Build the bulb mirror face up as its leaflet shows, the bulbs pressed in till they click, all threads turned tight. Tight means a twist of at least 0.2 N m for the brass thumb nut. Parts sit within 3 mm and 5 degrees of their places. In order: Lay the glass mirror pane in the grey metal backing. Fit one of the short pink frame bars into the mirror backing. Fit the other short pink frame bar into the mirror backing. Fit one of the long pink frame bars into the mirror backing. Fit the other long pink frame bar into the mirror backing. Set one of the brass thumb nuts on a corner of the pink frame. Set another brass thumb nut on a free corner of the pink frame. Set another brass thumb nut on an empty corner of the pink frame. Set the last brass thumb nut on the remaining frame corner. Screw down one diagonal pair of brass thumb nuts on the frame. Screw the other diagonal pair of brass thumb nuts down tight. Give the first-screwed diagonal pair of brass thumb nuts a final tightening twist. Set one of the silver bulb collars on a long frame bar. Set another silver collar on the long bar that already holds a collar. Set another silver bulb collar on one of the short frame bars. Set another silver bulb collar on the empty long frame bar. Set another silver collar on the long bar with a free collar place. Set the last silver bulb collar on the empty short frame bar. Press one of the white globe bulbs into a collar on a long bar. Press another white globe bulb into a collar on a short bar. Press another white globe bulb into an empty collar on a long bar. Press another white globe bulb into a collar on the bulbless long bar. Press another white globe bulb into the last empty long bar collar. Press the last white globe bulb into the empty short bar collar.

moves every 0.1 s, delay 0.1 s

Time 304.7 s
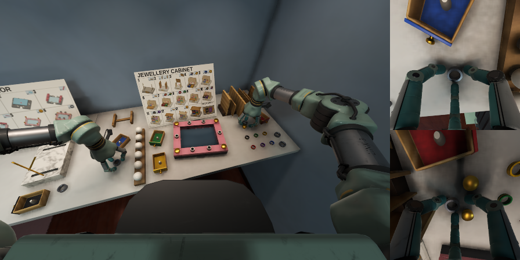C550 R574640382499600506471505404038t500473647i524514647m477513647e595562314 L405641320500600500582500557039t500526647i524486646m475485646e360551274 E500550

Rt500506500i495497500m505497500 Lt500495500i496502500
Rt500506500i496497500m505497500 Lt500495500i496503500m504502500
R500500499t500500499i496497500m500500499 Lt500495500i496503500m504502500
Ri495497500 Lt500495500i496503500m504502500
Lt500499500i500501500m504503500
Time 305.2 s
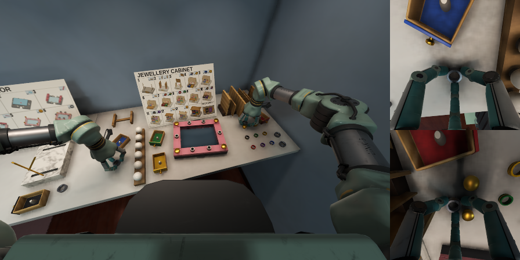C550 R574640382499600506471505404030t500476647i518511647m479513647e595562314 L405641320500600500582500557029t500521647i520488647m479488647e360551274 E500550

Ri496497500 Lt500497498i496502498m503502498
Ri495497500 Lt500494497i492505496m507505496
Rt500502499i498499499m502498499 Lt500493497i491505496m508504496
Rt500506498i495497497m507496497 Lm507504497
Rt500507497i493496496m509495496
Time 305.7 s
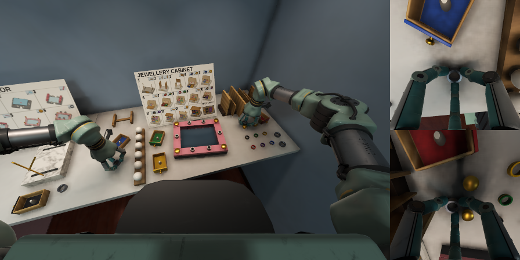C550 R574640382499600506471505404028t500476646i515508647m478513646e595562314 L405641320500600500582500557027t500520646i519489646m481489646e360551274 E500550

Rt500507498
Rm508495497
hold
hold
R500490499 L500486499
R500479499 L501471499
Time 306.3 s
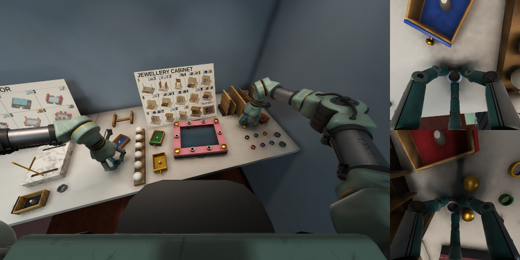C550 R574641382499600506471505404026t500477646i514508646m480513646e595562314 L405641320500600501582500557027t500520646i519489646m481489646e360551274 E500550

R500464499 L505452500
R501453498 L513442500e500476498
R501446498 L528444501e508475513
R501446499 L545453504e518475531
R501460499 L558466506
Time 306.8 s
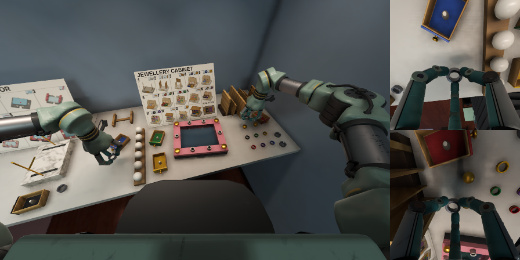C550 R574627382499600506471506404026t500477646i514508646m480513646e598554313 L408624320500600501582499557027t500520646i519489646m481489646e360544272 E500550

Ri494497497m507494497 L566477508
R500492499 L569485508
L570488507
L571489507
R500498498 L571489507
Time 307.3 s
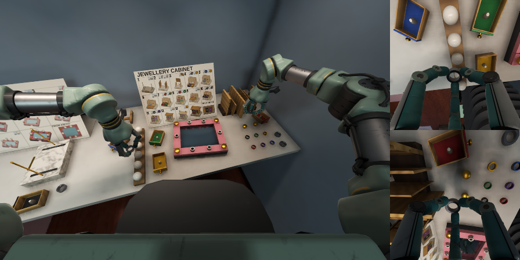C550 R574618382499600506471505404026t500477646i514508646m479512646e599549312 L433614323499600500582501557027t500520646i519489646m481489646e373537291 E500550

L571490507e556493549
L570490507
L570491508
L570491508
L570492508
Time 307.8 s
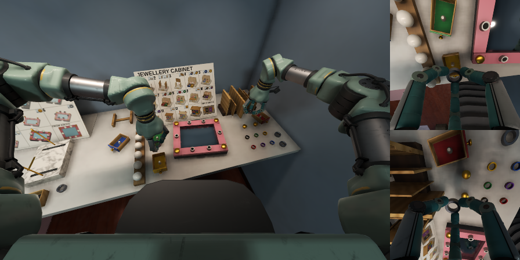C550 R574618382499600506471505404026t500477646i514508646m479512646e599548312 L464611327499600500582501557027t500520646i519489646m481489646e400534314 E500550

L570494508
L567502507
L562510506
L543519504
L523522502
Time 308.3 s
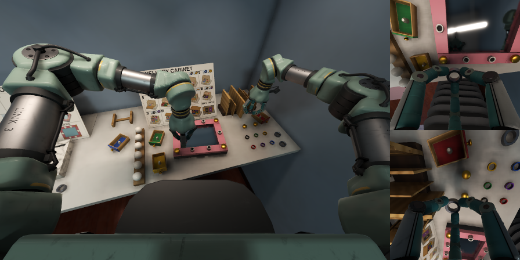C550 R573618382499600506471505404026t500477646i514508646m479512646e598548312 L488610330499600500582501557027t500520646i519489646m481489646e421535322 E500550

L507518500
hold
hold
hold
hold
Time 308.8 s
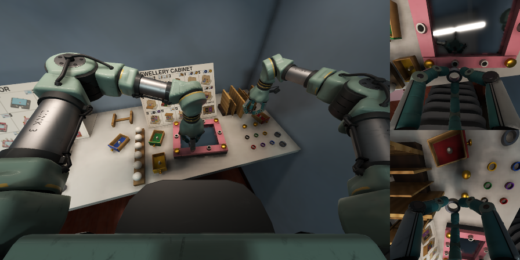C550 R573618382499600506471505404026t500477646i514508646m479512646e598548312 L494617330500600500582500557027t500520646i519489646m481489646e427540324 E500550

Rt500507497i495497498m508494497
hold
R498498498 L497499498
hold
hold
